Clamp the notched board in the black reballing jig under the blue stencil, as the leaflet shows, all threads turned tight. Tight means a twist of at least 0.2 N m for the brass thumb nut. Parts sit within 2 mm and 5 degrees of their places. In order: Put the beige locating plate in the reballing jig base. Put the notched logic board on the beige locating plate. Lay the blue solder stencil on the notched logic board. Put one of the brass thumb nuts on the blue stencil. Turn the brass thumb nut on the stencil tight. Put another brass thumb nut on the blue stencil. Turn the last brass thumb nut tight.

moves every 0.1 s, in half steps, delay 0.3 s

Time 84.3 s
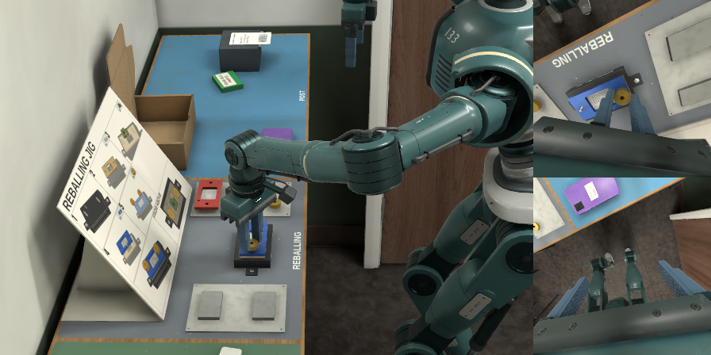C534 R541704675500600500522500598110e568661744 L483752569500600500424500435025e535673521

L498502499501600498500e500500500
L498502499501600498500
L498502499500600500500
L498502499502600501500e500500500
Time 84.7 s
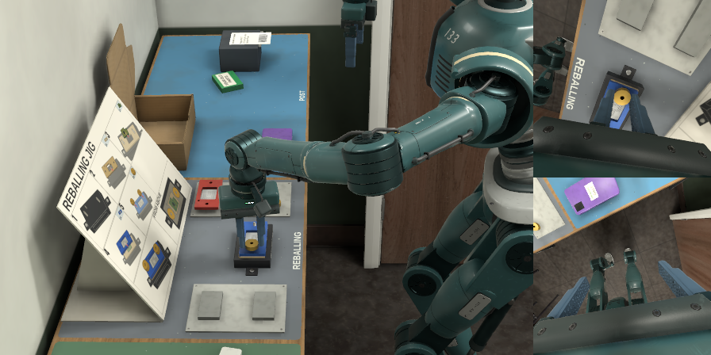C534 R541704675500600500522500598110e568661744 L483752569500600500400500506025e535674521

L498502499502600501500
L498502499500600500500
L498502499500602500500
L498502499502602501500e500500500
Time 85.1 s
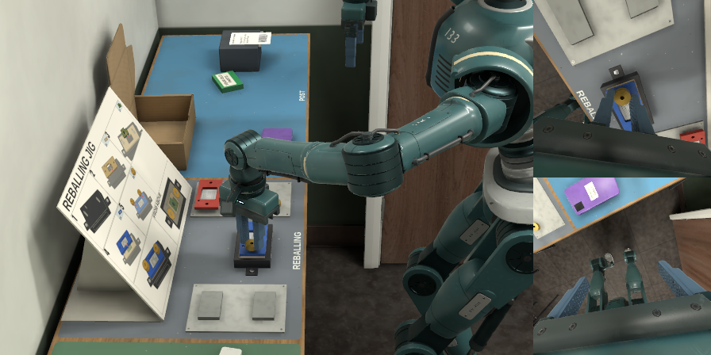C534 R541704675500600500522500598110e568661744 L483752569500600500432500573025e536674520

L498502499502600501500
L498502499502600501500
L498502499502594501510
L497502501500558500508
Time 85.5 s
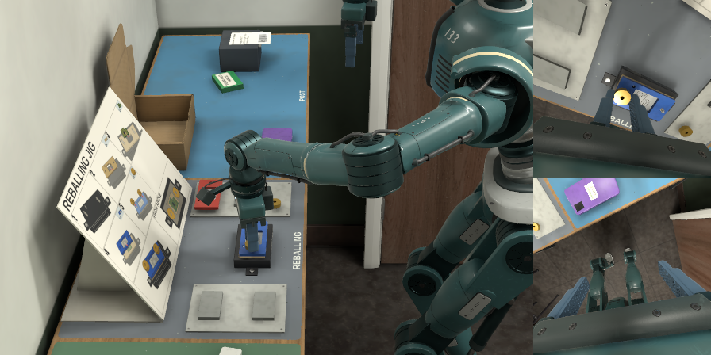C534 R541704675500600500522500598110e568661744 L484752569500600500501500600025e536675520

hold
hold
L498500499
L491504499
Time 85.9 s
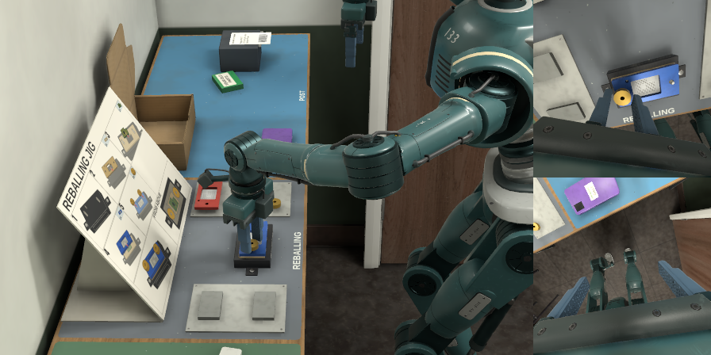C534 R541704675500600500522500598110e568661744 L483753569500600500553500585033e535676521

L487506498e492498509
L505504489e506492494
L526502476e523498477
L526502472
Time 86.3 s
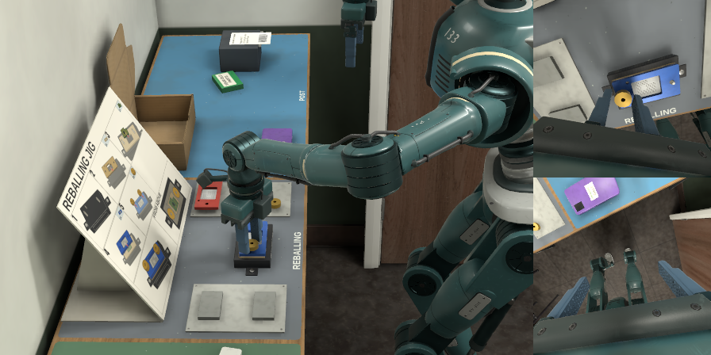C534 R541704675500600500522500598110e568661744 L482753569500600500553500585034e535675521

L513502470499500502500
L493502467
L478502464
L472502474
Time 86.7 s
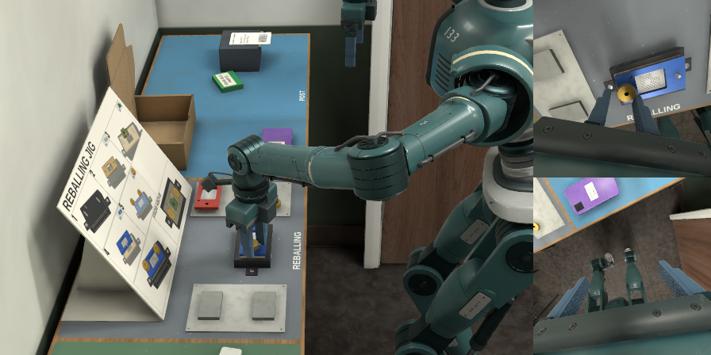C534 R541704675500600500522500598110e568661744 L486753565500600501553499585035e539675517

L472502491
L468502508
L464502522e474512524
Re500504500 L466502530e478538522
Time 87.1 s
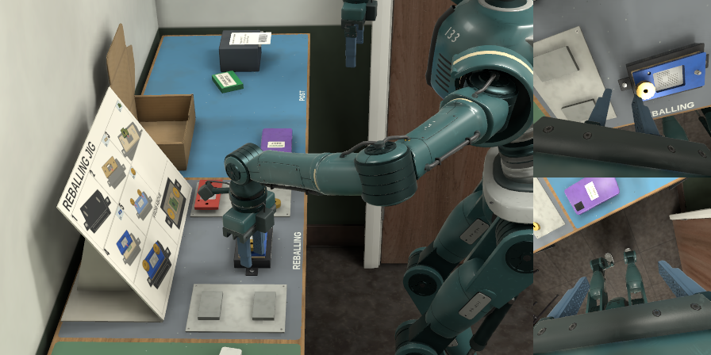C534 R541704674500600500522500598110e568661744 L483754559500600500553500585033e539676517

L477502528e484540516
L492502526
L508502532
L520500535
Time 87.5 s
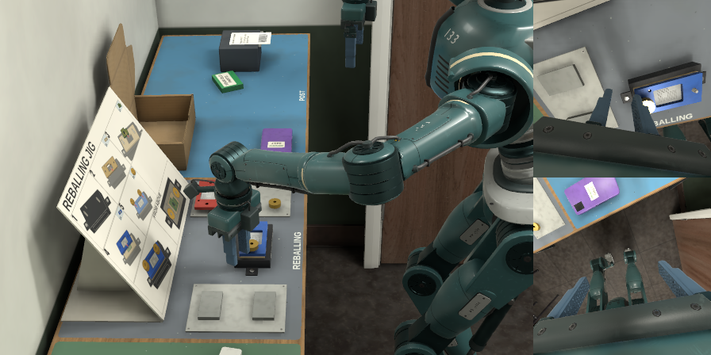C534 R541704675500600500522500598110e568661744 L475754562500600500553501585032e534681521

L524500526501500498500
L527500511
L538500490
L549502470
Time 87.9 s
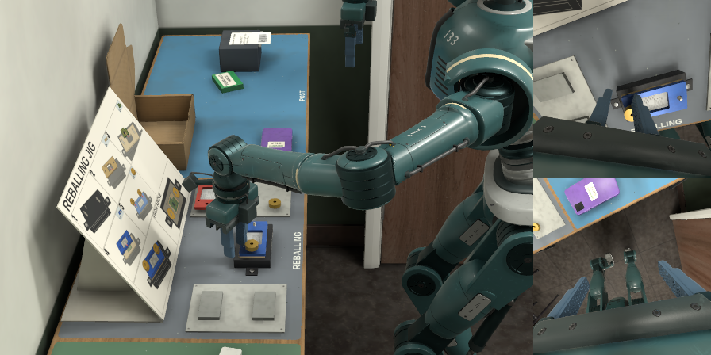C534 R541704675500600500522500598110e568661744 L477754569499600500553501585033e533682522

L538502465
L516500470
L493500467
L480500465
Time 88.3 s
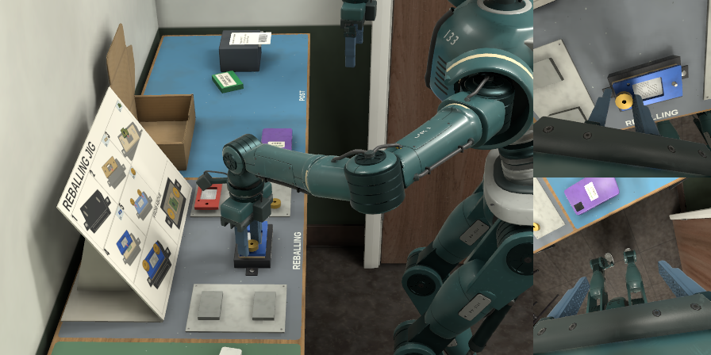C534 R541704675500600500522500598110e568662744 L485754567500600501553500585035e539682517

L470500473
L472502488
L462502510
L451502530
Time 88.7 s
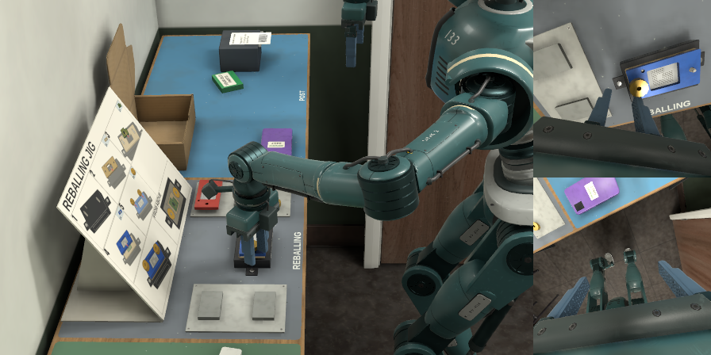C534 R541704674500600500522500598110e568662744 L484754560501600500553499585034e541682515

L464502536
L486502532
L506500531
L518500534
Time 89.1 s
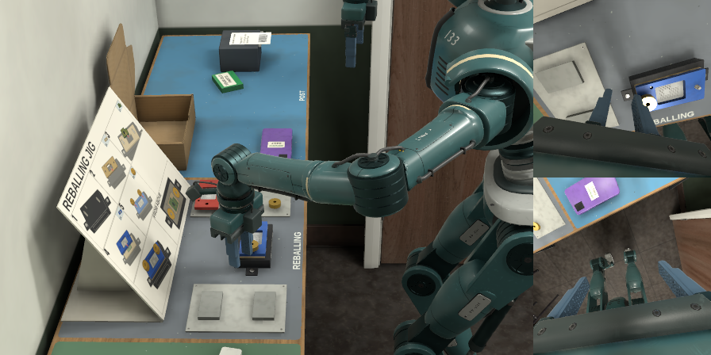C534 R541704674500600500522500598110e568662744 L476754562500600500553500585032e535683521

L525500527
L528502512
L534502492
L539502478e529494471
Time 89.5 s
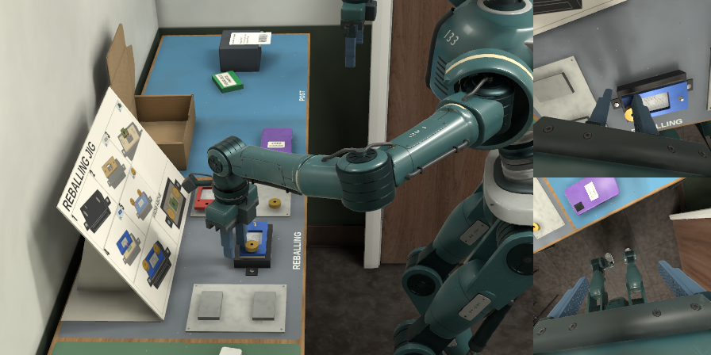C534 R541704675500600500522500598110e568662744 L477754569500600500553500585033e533683522

L524502485e516490484
L504502505e499498502
L496500509e494500506
L497500505
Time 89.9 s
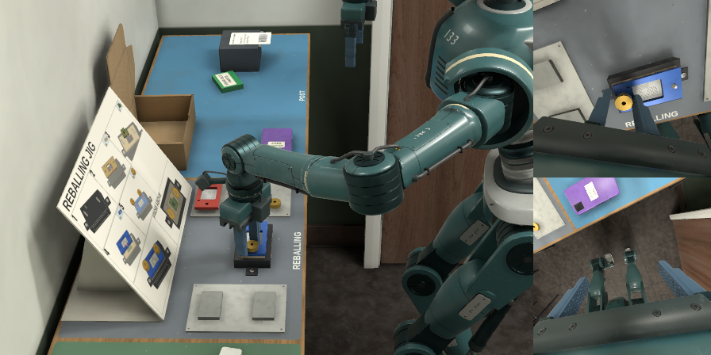C534 R541704675500600500522500598110e568661744 L484754568500600500553500585034e537681518

hold
hold
L500500500500454500500
L500500500500408500500
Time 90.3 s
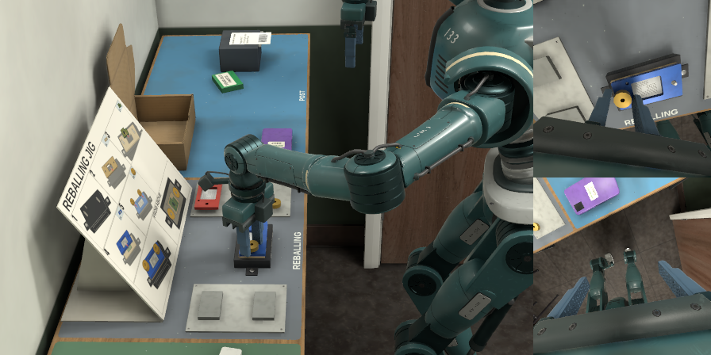C534 R541704675500600500522500598110e568661744 L483755569500600500553500585033e536682519

L500500500500392500500
L502500501500392500500
L500498500500392500500
L500498500500390500500e500496500
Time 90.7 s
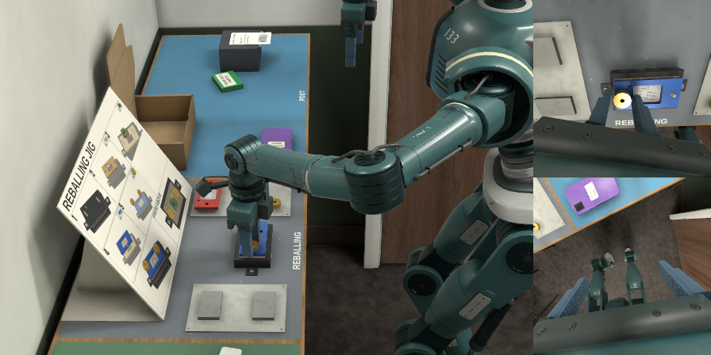C534 R541704675500600500522500598110e568661744 L483755569500600500511500599033e537682519

L500500500498390499500
L500500500500392500500
L500500500500390500500
L500500500500390500500e501500498
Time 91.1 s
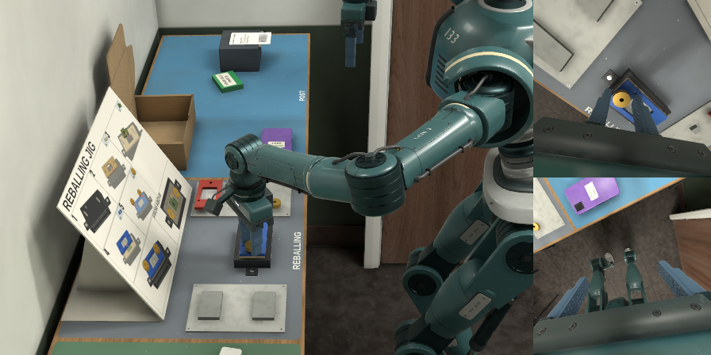C534 R541704675500600500522500598110e568661744 L483754569500600500434500575033e536682519

L500500500500392500500
L500498500500392500500
L500498500500390500500e501494498
L500500500500390500500
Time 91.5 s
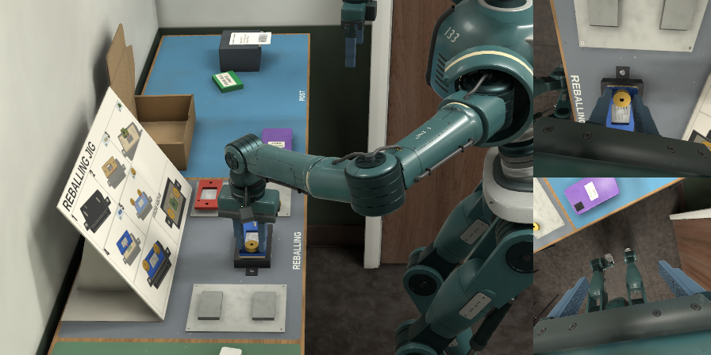C534 R541704675500600500522500598110e568661744 L483754569500600500400500502033e537683519

L500500500500392500500
L500500500501392498500
L500500500499390497500
L500500500498390499500
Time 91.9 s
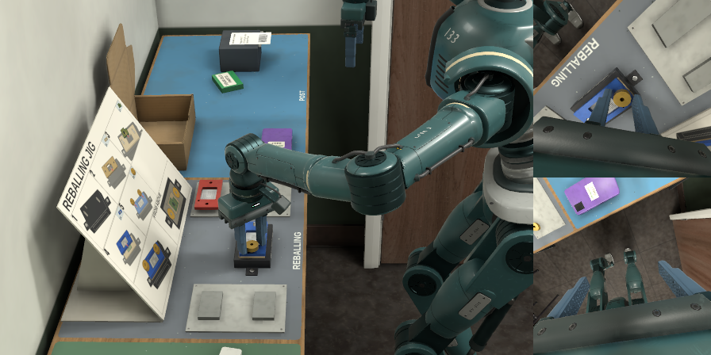C534 R541704675500600500522500598110e568661744 L483754569499600500431500427033e537682519

L502500501500392500500e501496498
L502500501500392500500
L500498500498390499500
L500500500498390499500
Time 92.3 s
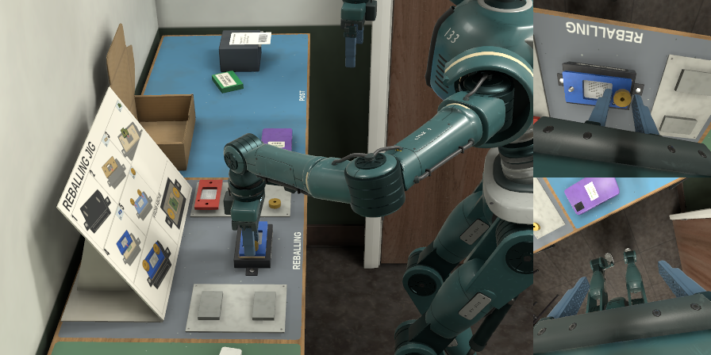C534 R541704675500600500522500598110e568661744 L483754569500600500507500400033e537683519

L500500500500390500500
L500500500500392500500e501496498
L500500500500392500500
L500498500498398499500
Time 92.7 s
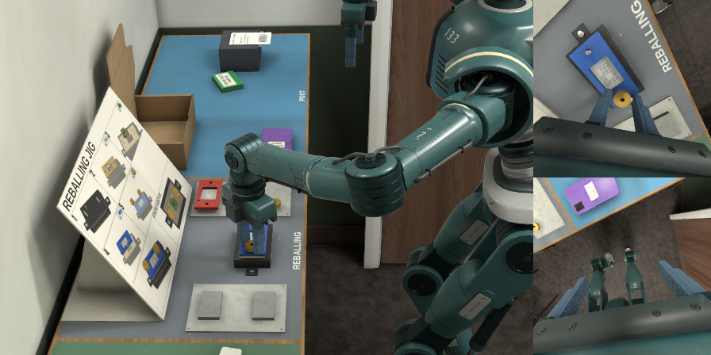C534 R541704675500600500522500598110e568661744 L483754569500600500579500438033e537683519

L501500498498436499500
L500500500500478500500
hold
L500500500500500500480
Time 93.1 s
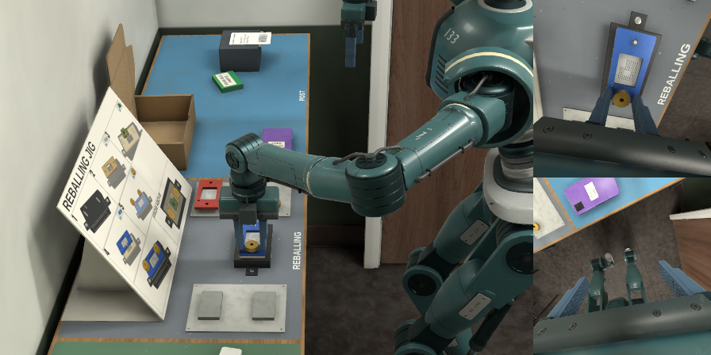C534 R541704675500600500522500598110e568661744 L483754569500600500600500510033e537683519

hold
hold
hold
L502500501500508500500
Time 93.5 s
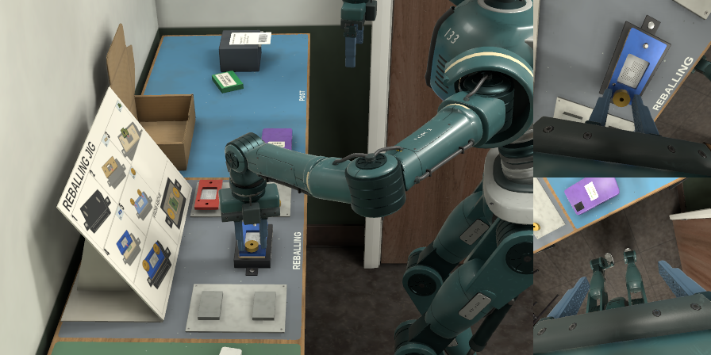C534 R541704675500600500522500598110e568661744 L483754569500600500599500514026e537683519

L502500501500544500500
L502500501501584498500
L500500500501602498500
L500500500500604500500e500496500
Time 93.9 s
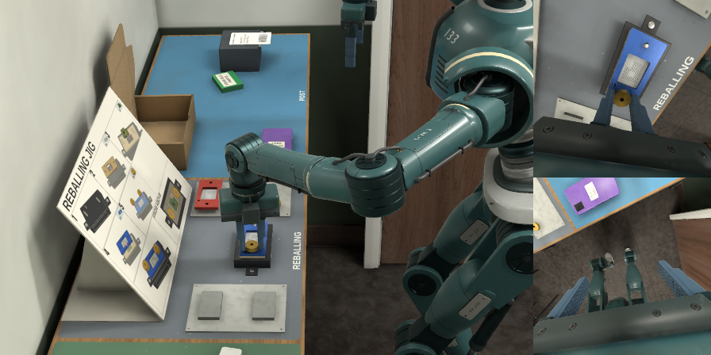C534 R541704675500600500522500598110e568661744 L483754569500600500600500507026e537683519

L500500500500604500500
L500500500502604501500
L500500500502604501500
L500500500502604501500e501496498
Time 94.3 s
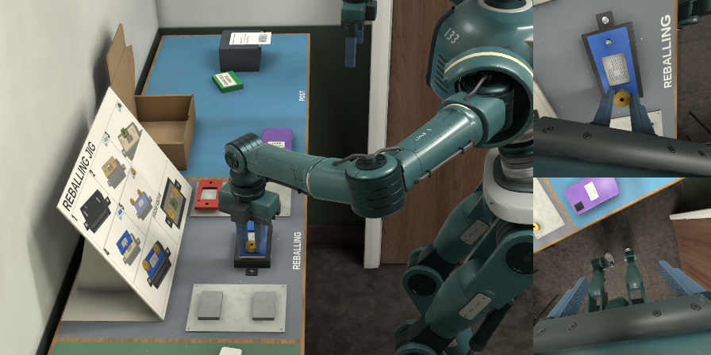C534 R541704675500600500522500598110e568661744 L483754569500600500577500437026e537683519

L499500502502604501500
L499500502502606501500
L499500502502606501500
L499500502502604501500e501496498
